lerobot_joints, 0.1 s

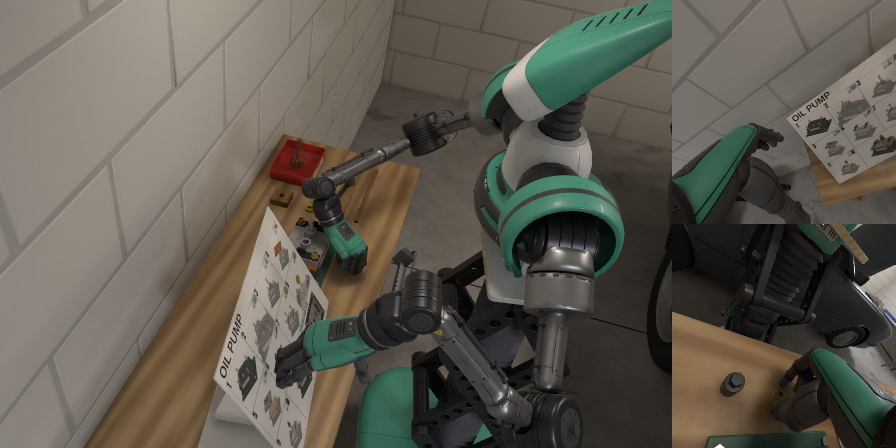R joints 41 29 -61 87 84 -94 -100, 340 -74 15, 0 0 -100, -84 55 0, 12, tips 15 28 124, 16 66 125, 7 44 74, -10 40 66, -21 39 59. L joints 2 57 41 118 66 -101 4, 373 466 342, 0 0 -100, -100 0 0, 96, tips 15 12 123, 21 -106 124, 4 -106 125, -13 -107 122, -28 -104 102. Torso joints 370. Base. Camera 390 1023 1132, 0 -74 -67, -99 -9 11
{"right_j1.pos": 40.9, "right_j2.pos": 29.4, "right_j3.pos": -60.6, "right_j4.pos": 86.8, "right_j5.pos": 84.3, "right_j6.pos": -93.7, "right_j7.pos": -99.6, "right_grip.pos": 12, "right_thumb_x.pos": 14.8, "right_thumb_y.pos": 28.0, "right_thumb_z.pos": 124.2, "right_index_x.pos": 15.5, "right_index_y.pos": 65.8, "right_index_z.pos": 125.2, "right_middle_x.pos": 6.6, "right_middle_y.pos": 44.0, "right_middle_z.pos": 74.1, "right_ring_x.pos": -9.6, "right_ring_y.pos": 39.9, "right_ring_z.pos": 65.6, "right_little_x.pos": -21.2, "right_little_y.pos": 39.1, "right_little_z.pos": 59.4, "left_j1.pos": 1.6, "left_j2.pos": 56.5, "left_j3.pos": 41.1, "left_j4.pos": 117.7, "left_j5.pos": 66.1, "left_j6.pos": -101.2, "left_j7.pos": 3.9, "left_grip.pos": 100, "left_thumb_x.pos": 15.0, "left_thumb_y.pos": 12.0, "left_thumb_z.pos": 123.1, "left_index_x.pos": 21.1, "left_index_y.pos": -105.6, "left_index_z.pos": 124.2, "left_middle_x.pos": 4.0, "left_middle_y.pos": -106.2, "left_middle_z.pos": 125.3, "left_ring_x.pos": -12.6, "left_ring_y.pos": -106.9, "left_ring_z.pos": 121.5, "left_little_x.pos": -28.1, "left_little_y.pos": -104.4, "left_little_z.pos": 102.2, "t1.pos": 370.3, "forward.pos": 0.0, "left.pos": 0.0, "turn_left.pos": 0.0}

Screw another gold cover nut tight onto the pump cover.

{"right_j1.pos": 40.9, "right_j2.pos": 29.4, "right_j3.pos": -60.6, "right_j4.pos": 86.7, "right_j5.pos": 84.3, "right_j6.pos": -93.6, "right_j7.pos": -99.7, "right_grip.pos": 8, "right_thumb_x.pos": 14.8, "right_thumb_y.pos": 32.0, "right_thumb_z.pos": 124.2, "right_index_x.pos": 15.0, "right_index_y.pos": 62.7, "right_index_z.pos": 125.2, "right_middle_x.pos": 6.6, "right_middle_y.pos": 44.0, "right_middle_z.pos": 74.1, "right_ring_x.pos": -9.6, "right_ring_y.pos": 39.9, "right_ring_z.pos": 65.7, "right_little_x.pos": -20.8, "right_little_y.pos": 39.2, "right_little_z.pos": 58.9, "left_j1.pos": 1.6, "left_j2.pos": 56.5, "left_j3.pos": 41.0, "left_j4.pos": 117.7, "left_j5.pos": 66.1, "left_j6.pos": -101.2, "left_j7.pos": 3.9, "left_grip.pos": 100, "left_thumb_x.pos": 15.0, "left_thumb_y.pos": 12.0, "left_thumb_z.pos": 123.1, "left_index_x.pos": 21.1, "left_index_y.pos": -105.6, "left_index_z.pos": 124.2, "left_middle_x.pos": 4.0, "left_middle_y.pos": -106.2, "left_middle_z.pos": 125.3, "left_ring_x.pos": -12.6, "left_ring_y.pos": -106.9, "left_ring_z.pos": 121.5, "left_little_x.pos": -28.2, "left_little_y.pos": -104.4, "left_little_z.pos": 102.2, "t1.pos": 370.3, "forward.pos": -0.1, "left.pos": -0.1, "turn_left.pos": 0.0}
